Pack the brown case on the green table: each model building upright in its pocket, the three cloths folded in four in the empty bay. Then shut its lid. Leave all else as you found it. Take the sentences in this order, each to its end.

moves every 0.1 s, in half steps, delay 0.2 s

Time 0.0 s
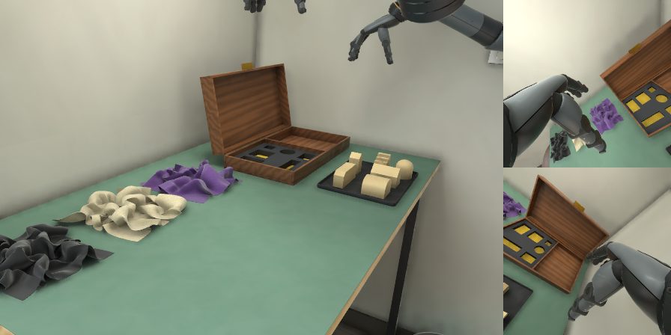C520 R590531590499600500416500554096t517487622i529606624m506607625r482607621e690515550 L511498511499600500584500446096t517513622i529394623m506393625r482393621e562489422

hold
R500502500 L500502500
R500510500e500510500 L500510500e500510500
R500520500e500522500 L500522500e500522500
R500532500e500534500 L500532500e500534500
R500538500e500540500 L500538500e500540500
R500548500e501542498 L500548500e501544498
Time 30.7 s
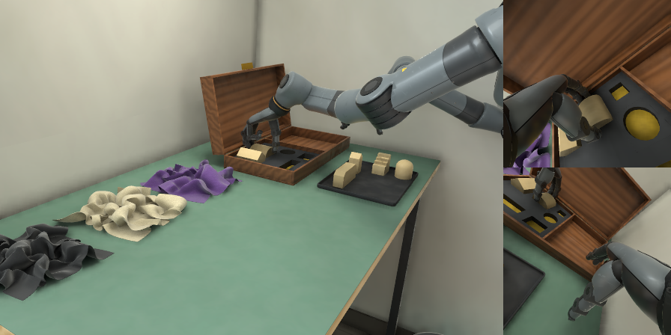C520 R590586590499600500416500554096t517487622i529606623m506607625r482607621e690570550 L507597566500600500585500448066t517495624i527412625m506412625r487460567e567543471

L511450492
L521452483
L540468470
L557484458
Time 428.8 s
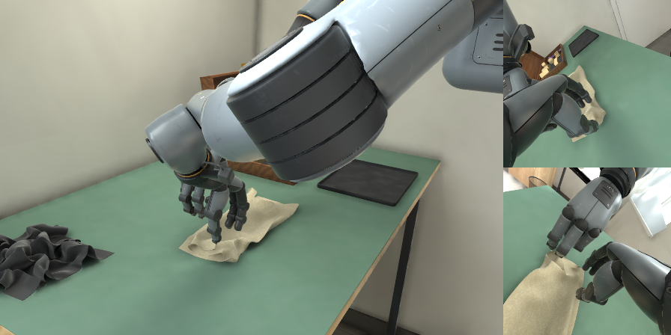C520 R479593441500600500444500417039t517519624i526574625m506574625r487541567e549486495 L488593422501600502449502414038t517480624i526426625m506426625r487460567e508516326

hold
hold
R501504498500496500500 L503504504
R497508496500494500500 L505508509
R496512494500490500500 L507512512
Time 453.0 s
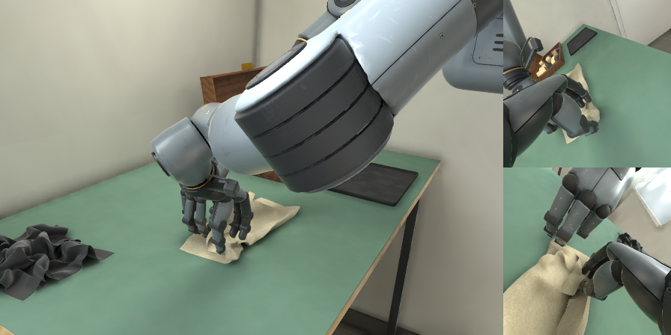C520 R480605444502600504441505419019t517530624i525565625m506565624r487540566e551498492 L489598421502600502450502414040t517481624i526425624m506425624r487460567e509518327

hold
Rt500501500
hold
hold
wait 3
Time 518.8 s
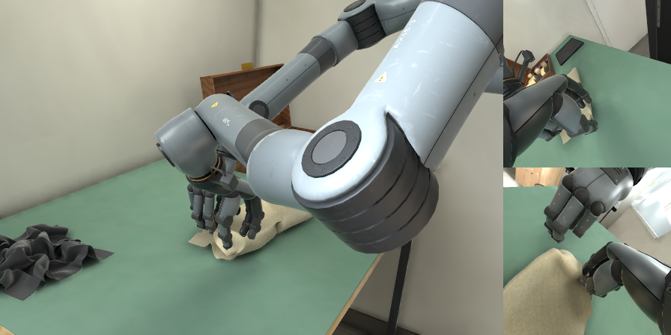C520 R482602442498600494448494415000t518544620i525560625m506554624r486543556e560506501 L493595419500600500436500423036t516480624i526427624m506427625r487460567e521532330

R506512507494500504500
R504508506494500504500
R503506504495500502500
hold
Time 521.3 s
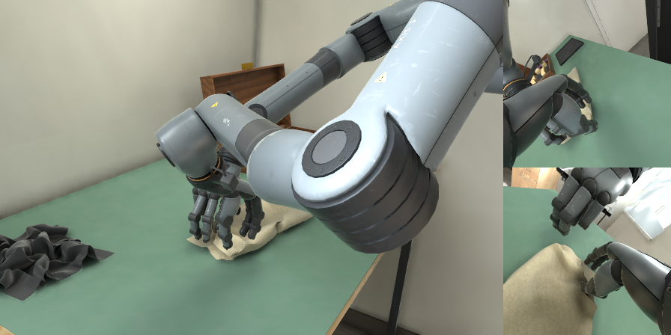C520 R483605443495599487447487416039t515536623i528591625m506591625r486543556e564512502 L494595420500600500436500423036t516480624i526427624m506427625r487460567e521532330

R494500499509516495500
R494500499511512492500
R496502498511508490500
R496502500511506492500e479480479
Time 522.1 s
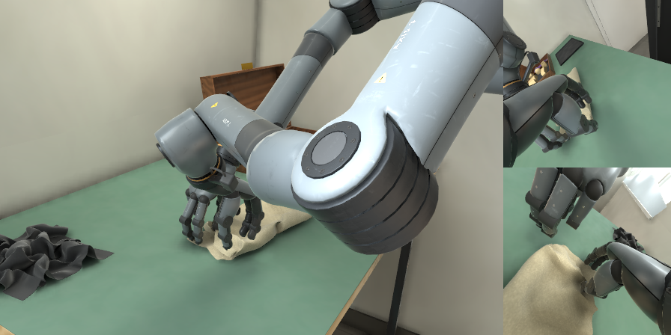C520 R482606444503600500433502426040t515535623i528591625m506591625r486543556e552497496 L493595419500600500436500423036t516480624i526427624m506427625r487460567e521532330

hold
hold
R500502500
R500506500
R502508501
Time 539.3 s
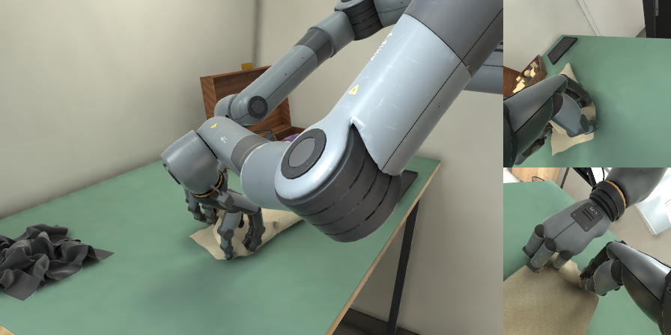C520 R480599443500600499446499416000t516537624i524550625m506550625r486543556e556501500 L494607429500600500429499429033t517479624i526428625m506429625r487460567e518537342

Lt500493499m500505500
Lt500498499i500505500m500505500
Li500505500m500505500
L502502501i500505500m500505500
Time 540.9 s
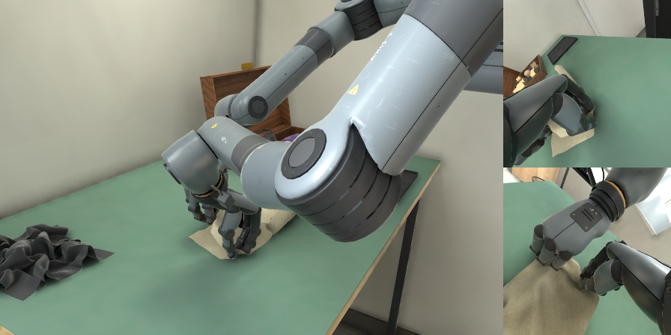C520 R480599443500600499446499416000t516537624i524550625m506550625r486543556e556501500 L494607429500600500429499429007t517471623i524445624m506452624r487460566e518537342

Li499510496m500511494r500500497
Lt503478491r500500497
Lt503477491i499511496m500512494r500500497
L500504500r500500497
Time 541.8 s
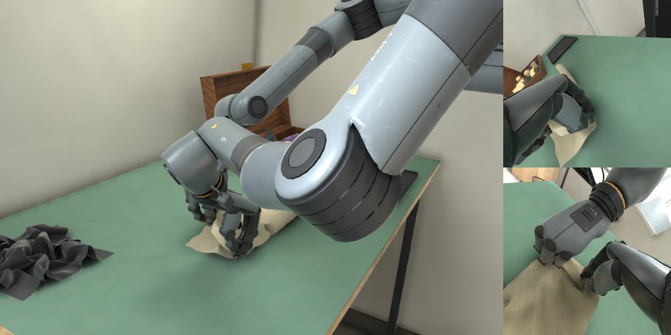C520 R480599443500600499447499416000t516537624i524550625m506550625r486543556e556501500 L494608429499600499429499429000t517465622i524450623m506454623r487459559e518537342

L502504501t503474490
Lr500499499
Li499512495
L502502501i499513494
Lt503473489
L502504501
hold
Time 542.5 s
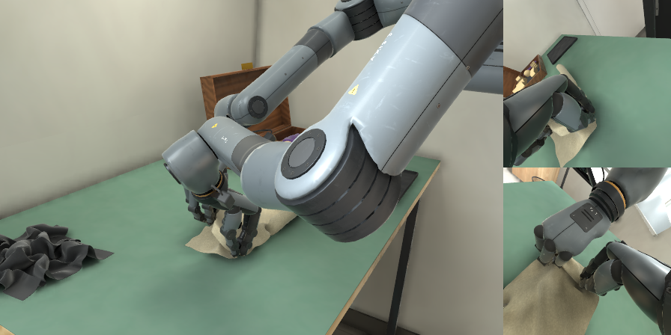C520 R480599443500600499447499416000t516537624i524550625m506550625r486543556e556501500 L494607430499600499429499429000t517465623i524451624m506454624r486458556e518537342

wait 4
L502502501
hold
hold
hold
L502494501
L502488501
L502482501
L504478502
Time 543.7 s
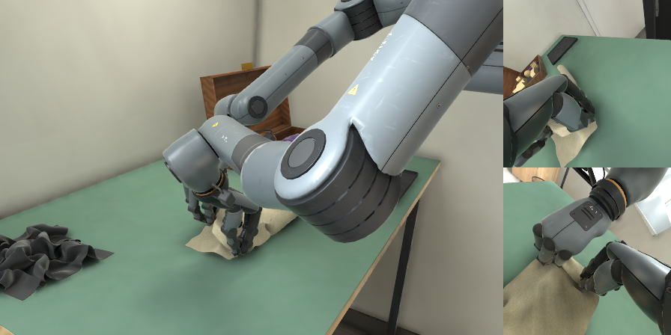C520 R480599443500600499446499416000t516537624i524550625m506550625r486543556e556501500 L495606430500600499429499429000t517465623i524451624m506454624r486458556e518537342

L504474502
L504474502
L504478502
L502484501
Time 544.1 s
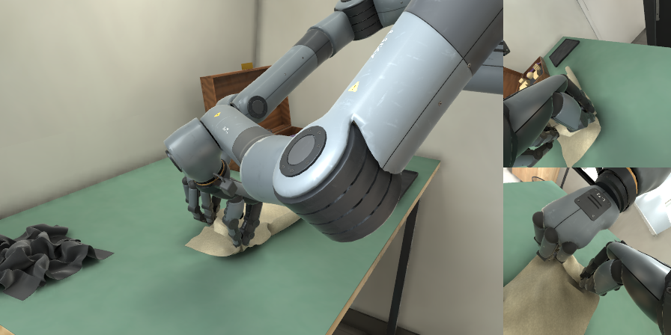C520 R480599443500600499446499416000t516537624i524550625m506550625r486543556e556501500 L495601430499600499429499429000t517465623i524451624m506454624r486458556e518536340

L500492500
hold
hold
hold
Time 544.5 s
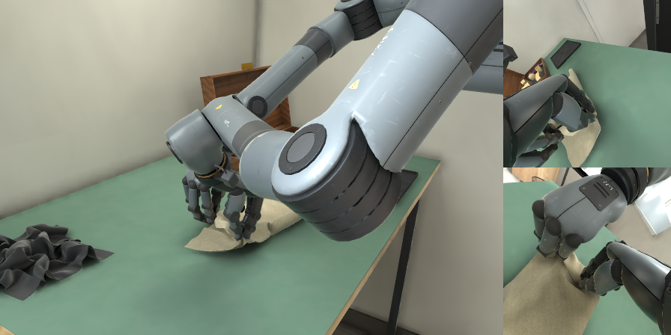C520 R480599443500600499446499416000t516537624i524550625m506550625r486543556e556501500 L496599430500600499429499429000t517465623i524451624m506454624r486458556e517535340

hold
R502496501 L504496502499498502500
R503494504 L505492504
R504490506499500502500 L506488505499498502500
R504486506497500501500 L507486508496496503500
R505482509497500501500 L511482510496494505500
R506480510496500503500 L514478513496494505500
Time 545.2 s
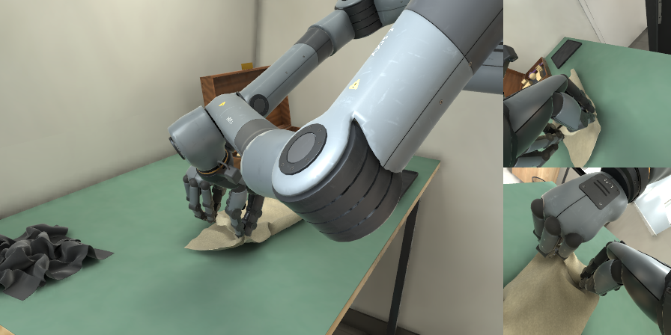C520 R480598444499600499447499415000t516537624i524550625m506550625r486543556e557500502 L496597431499600499430498429000t517465623i524451624m506454624r486458556e517535339

R508478511496500503500 L516476514496494505500
R511476514495500502500 L517474517493494506500
R512476517495500502500 L517474519492494507500
R511476519494500504500 L517476519492494507500
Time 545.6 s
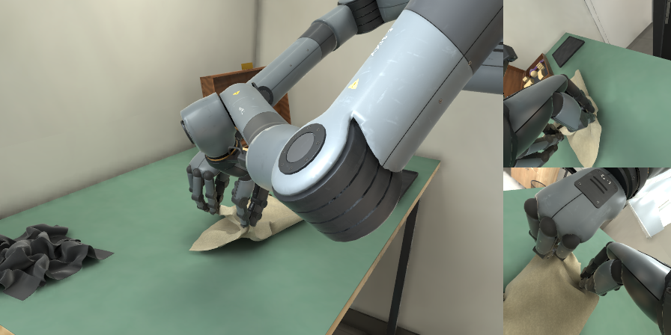C520 R481594446498600497446496416000t516537624i524550625m506550625r486543556e559497506 L499593433495600495433494426000t517465623i524451624m506454624r486458556e517535339

R513478519494500504500 L519480520492494507500
R516482523494500504500 L518482522490494506500
R516484523494500504500 L518484522490496506500
R517486526491500505500 L518486522492496507500
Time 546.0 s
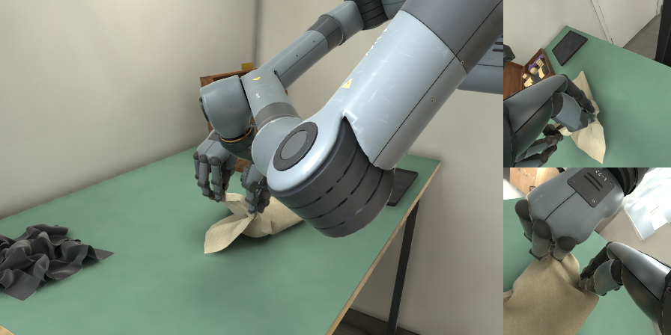C520 R484588450495600492447491416000t516537624i524550625m506550625r486543556e564495512 L502588438490599489438485423000t517465623i524451624m506453624r486458556e516535342

R517488526491498505500e531504523 L520488523492494507500
R519490526494500504500e532506522 L518488522489494508500
R516490527493500506500e534510521 L518490524489496508500
R518494528491500505500e540518519 L518494524490496506500
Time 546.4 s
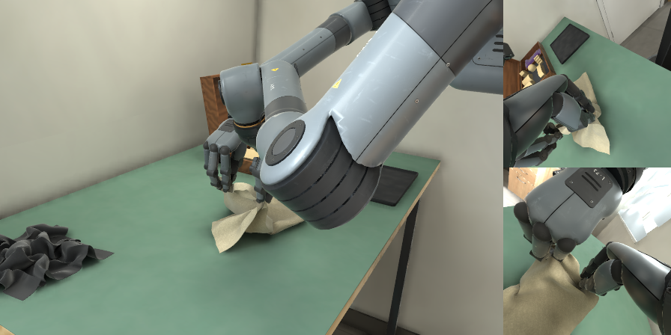C520 R487585455492599487447484416000t516537624i524550625m506550625r486543556e571496517 L506585442486597482442477422000t517465623i524451624m506453624r486458556e515536348

R519498529491500505500e539520516 L518496524490496506500
R519500529491500505500 L518498524489496508500
R518500528491500505500 L519500525489498508500
R519502529491500505500 L518502524490498506500
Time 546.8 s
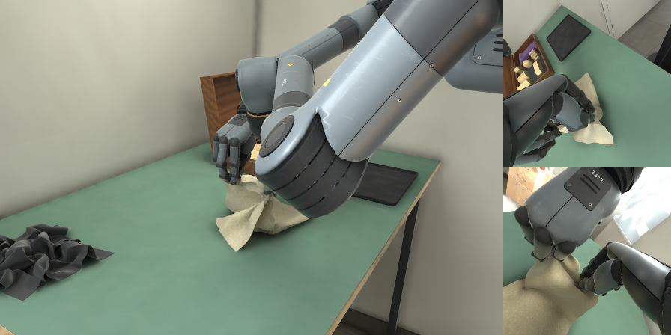C520 R491583460488597481448477418000t516537624i524550625m506550625r486543556e579498522 L509583447481595474446468423000t517465623i524451624m506453624r486458556e513537356

R519506529490500506500 L517502526490496506500
R518508528490500506500 L517504526489496508500
R518508528493498506500 L519506526489498508500
R518510528493498506500 L519508526490498506500
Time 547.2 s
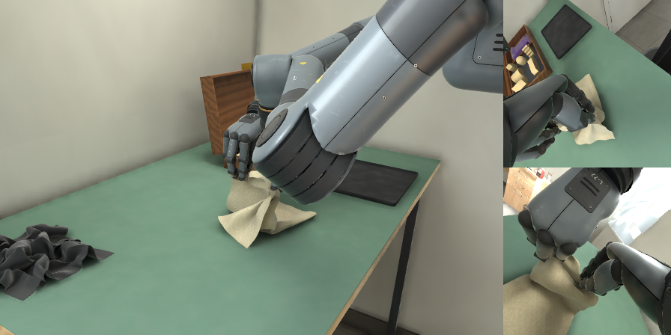C520 R495583466484595474449469420000t516537624i524550625m506550625r486543556e588504524 L513583453477591466449459424000t517465623i524451624m506453624r486458556e513537365

R519512526491500505500 L519510526489498506500
R519514526492500503500 L519512526490498506500
R515514525494500504500 L517512526490498506500
R513512519494500504500 L515512520491500505500
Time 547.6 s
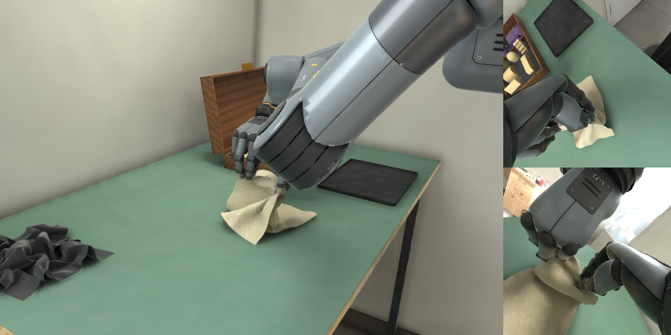C520 R499585472480593468451462422000t516537624i524550625m506550625r486543556e595509524 L517585458473587458453450427000t517465623i524451624m506453624r486458556e513537375

R511510514494500504500e512508499 L512510517494500504500
R509508513e506504501 L509508513496500505500
R506506510497500501500 L506506511496500503500
R504504506 L505504509496500503500
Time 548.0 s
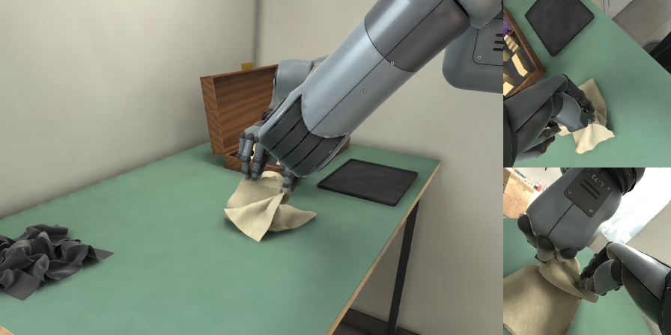C520 R502587476478590464452457424000t516537624i524550625m506550625r486543556e599512524 L520587463470583452456444430000t517465623i524451624m506453624r486458556e515536383

R503502504499500502500
L502500501
hold
hold
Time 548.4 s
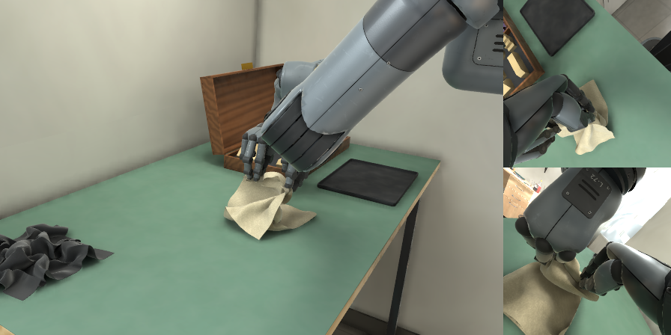C520 R502588478477590463452456424000t516537624i524550625m506550625r486543556e600513523 L521588465468581450457441432000t517465623i524451624m506453624r486458556e516536386

hold
hold
hold
hold
hold
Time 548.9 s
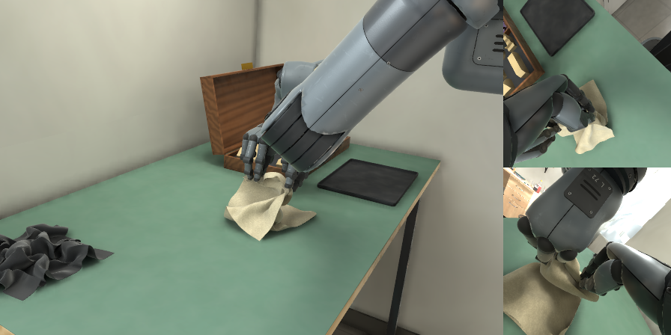C520 R503588478476590463452456424000t516537624i524550625m506550625r486543556e600513523 L521588465468581450457441432000t517465623i524451624m506453624r486458556e516536386

R501502503 L504502502
R504506506500502500500 L506506505e494492508
R510508511 L510508507497502501500e491488515
R513510515497504501500 L511510510496502503500e493488519
R515512516496504503500 L516512512496502503500
R515514516498504504500 L516514512496502505500
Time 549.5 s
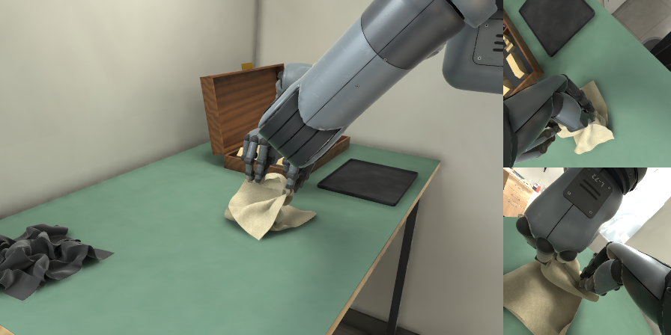C520 R504589479476590463451456425000t516537624i524550625m506550625r486543556e601513523 L522589466468580450457440432000t517465623i524451624m506453624r486458556e515535388

R515514516499504502500 L517514510496502505500
R515516516497504501500 L514514509496502503500
R511516514499504502500 L514514509497504501500
R512518512500504500500 L514516509497504501500
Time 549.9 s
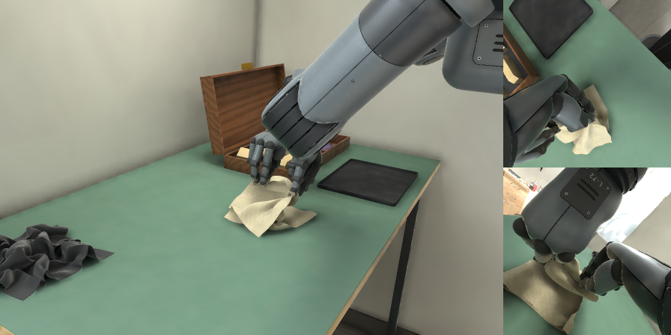C520 R507592482474589462450453427000t516537624i524550625m506550625r486543556e605516523 L525592468465577447458437435000t517465623i524451624m506453624r486458556e516534392

R511518514500504500500 L516518508497502501500
R512520512500504500500 L514518507497502501500
R510518511500504500500 L514516507499502502500
R508518511502504501500 L514516504499502502500
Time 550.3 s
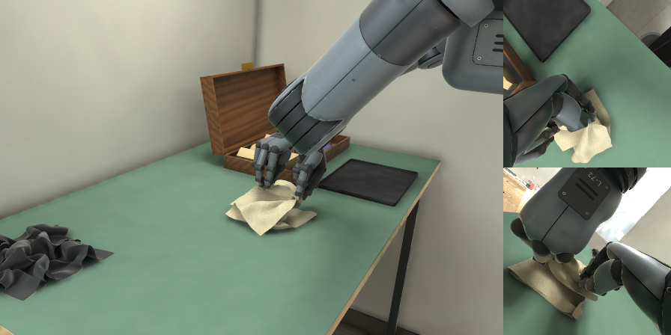C520 R509596485472588462448453429000t516537624i524550625m506550625r486543556e607518522 L528596470463576446457435438000t517465623i524451624m506453624r486458556e519534396

R507516508502504501500 L510514502497502501500
R504510506 L506508501
L504504500
hold
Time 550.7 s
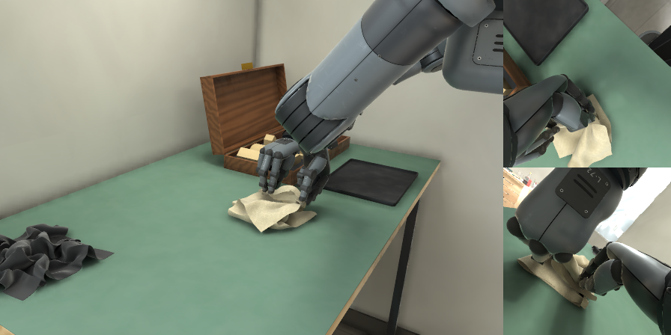C520 R512600487471588462446453431000t516537624i524550625m506550625r486543556e609519521 L530599472461574446457433440000t517465623i524451624m506453624r486458556e521534399

hold
hold
R500500500500500500500 L500500500
hold
hold
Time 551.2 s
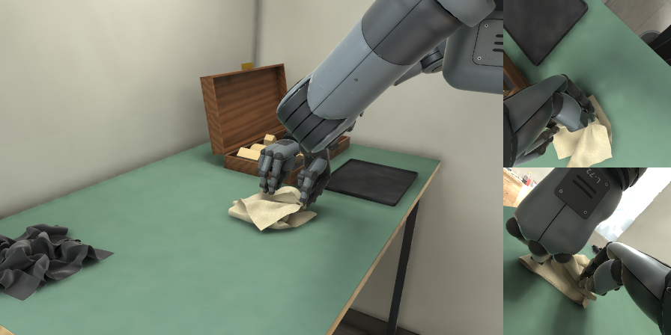C520 R512600487471588462445453431000t516537624i524550625m506550625r486543556e609520521 L530600472461574446457433440000t517465623i524451624m506453624r486458556e521534399

hold
R500500500 L500500500
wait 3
Rt504531486i499484492 Lt503474489i499513494
Rt503521491i499491496m500494495r500499503 L501498498t502482494i500505498m500504496r500501503
R497498501t501503498i501507501m500507499r500497506 Lt501497499i501492501m500491500r500501505
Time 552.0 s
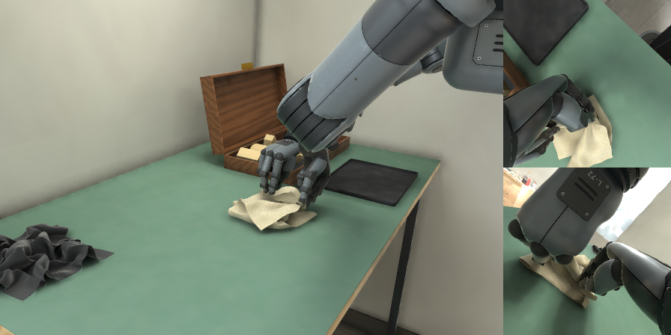C520 R512600487471588462445453431000t516537624i524550625m506550625r486543556e610520521 L530600472461574446457433440000t517465623i524451624m506453624r486458556e522534400

Rt501492499i501513500m500514500r500497510 L501498498t500506501i501485501m500485501r500503507
Rt501489500i501514500m500514501r500498507 Lt500509501i501485501m500483501r500502507
Ri501512499r500500505 Li501490500r500500506
Rt500495500i500504499m500503500 Lm500495500r500499503
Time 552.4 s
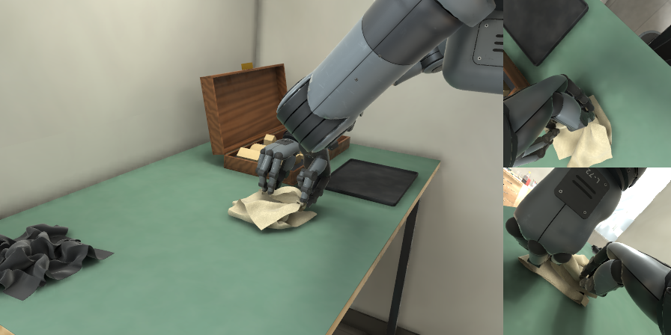C520 R512600488471588463445453431002t517538623i524556625m506556624r487540562e609520521 L530600472461574446457433440002t517463622i524444625m506445624r487459561e521534399

hold
hold
hold
L499498502i500501500
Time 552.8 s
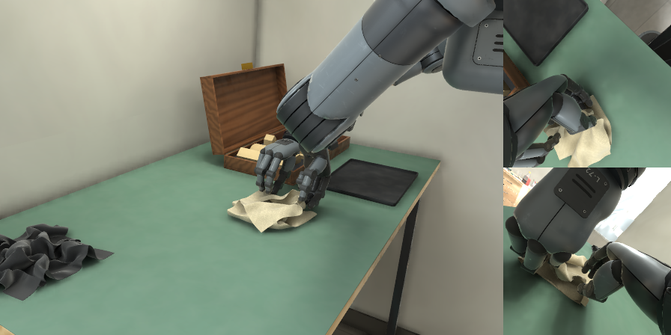C520 R512600487471588462445453431021t517528623i525566624m506565624r487540567e609520521 L530599472461574446457433440021t517472623i525434625m506434625r487460566e521534399

R503500499
L499498502
L499498502
L499498502
hold
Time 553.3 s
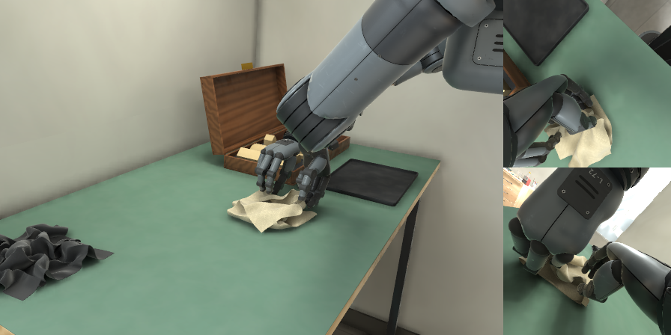C520 R512600487471588462445453431021t517528623i525566624m506565624r487540567e610520521 L530599472461574446457433440021t517472624i525435625m506434625r487460566e521533400

hold
R503498504 L503500504
R506498507503500499500 L506498507
R510496511 L509496513
R510496516 L513494515
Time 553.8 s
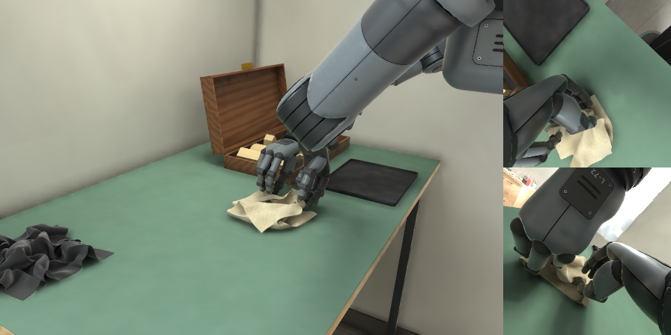C520 R512600488471588462445453431021t517528623i525566624m506565624r487540567e610520521 L530599473461574446457433440021t517472624i525435625m506434625r487460566e522533400

R511494519501500498500 L517492517
R513494519504500497500 L517488517e499486517
R511488519506500496500 L512482512506498496500e485486504
R506484516507500494500 L509476504510496494500e477494487
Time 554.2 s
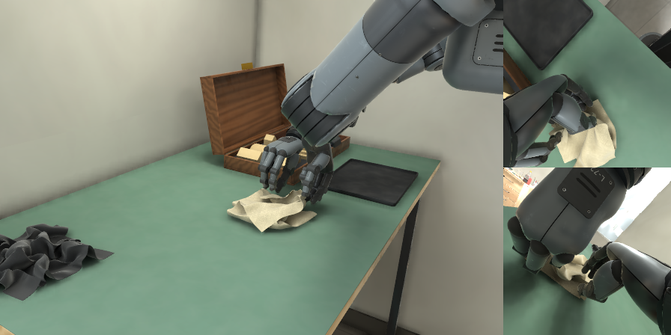C520 R514599491472589464445454430021t517528623i525566624m506565624r487540567e612518522 L533598476461574446457433440021t517472624i525435625m506434625r487460566e524532403

R500478513508500493500 L505472498512496493500e479502479
R498474508509500491500 L504470495512496493500
R497474505511500492500 L503470495511494492500
R497474505511500492500 L503472493511494492500
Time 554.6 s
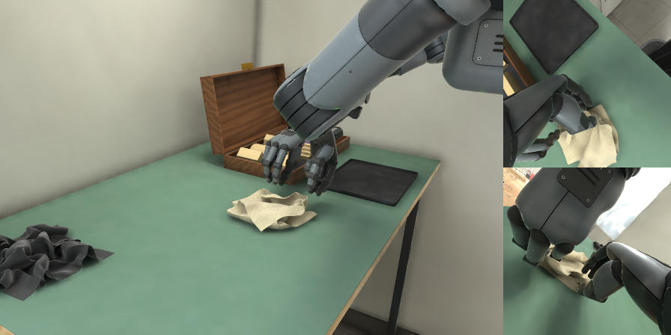C520 R516596495475592468443460428021t517528623i525566624m506565624r487540567e613513525 L535593478465579450456439435021t517472624i525435625m506434625r487460566e520531402

R497474507511500492500 L499476488511492492500
R497474507511500492500 L494482484510492494500
R496476505510502494500e490464513 L487488481511492494500
R495480502508504493500 L484492477511492494500
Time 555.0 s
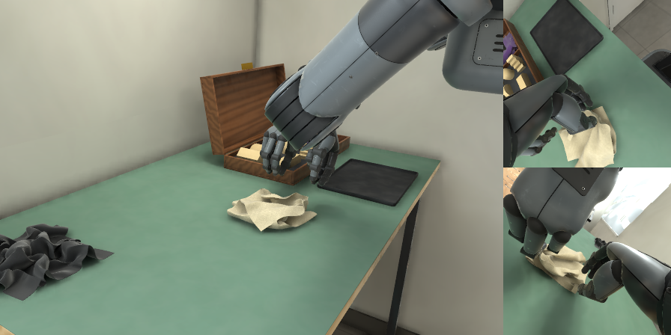C520 R516591496481595476441470425021t517528623i525566624m506565624r487540567e612506528 L536587476472585455455447428021t517472624i525435625m506434625r487460566e517533395

R493486501508506493500 L485492475511492496500
R492490498507508494500 L485492475509492495500
R492490498507510494500 L485492475510492494500
R491490500505510494500 L485492475511492494500
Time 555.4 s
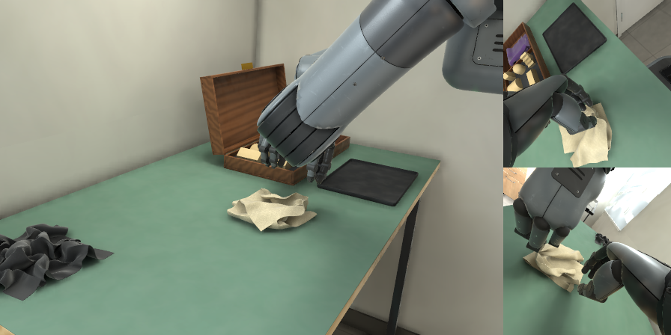C520 R515587497487598483438478425021t517528623i525566624m506565624r487540567e610499530 L533585472478590461458455421021t517472624i525435625m506434625r487460566e514535386

R490492498505508494500 L483492474511492496500
R490494498507508494500 L483494474511492496500
R490492498508510493500 L483494474511492494500
R490492498508510493500 L485494475510492494500
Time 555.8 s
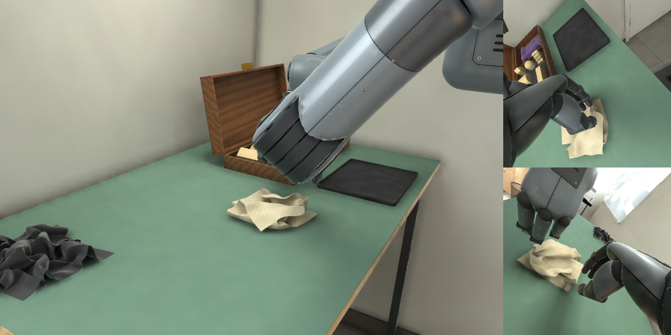C520 R513585497490599488432485429021t517528623i525566624m506565624r487540567e608495531 L530583467483593468461464415021t517472624i525435625m506434625r487460566e513537375

R490492498507508494500 L485492475510492494500
R492494498505508494500 L485492475511492496500
R492494498504508495500 L484494477511492496500
R493494497504508495500e488480501 L488494479509492495500
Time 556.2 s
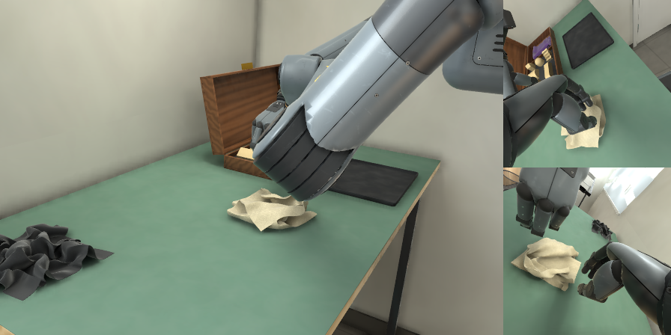C520 R511584497495600494426492433021t517528623i525566624m506565624r487540567e605490532 L527582462489596475465473410021t517472624i525435625m506434625r487460566e513538365

R495494497504506495500 L491494482506494496500
R494496499504504497500 L491496487505496498500
R496498500504504497500 L494498490504496497500
L496498494504498497500
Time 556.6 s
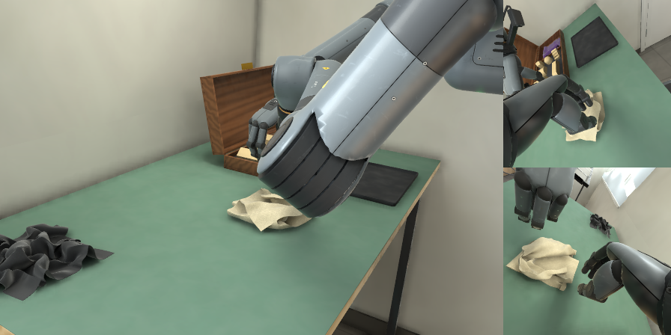C520 R510582497499600498422497437021t517528623i525566624m506565624r487540567e602487532 L524581457493598481470480407021t517472624i525435625m506434625r487460566e514538356

R500498500
L499500497
hold
hold
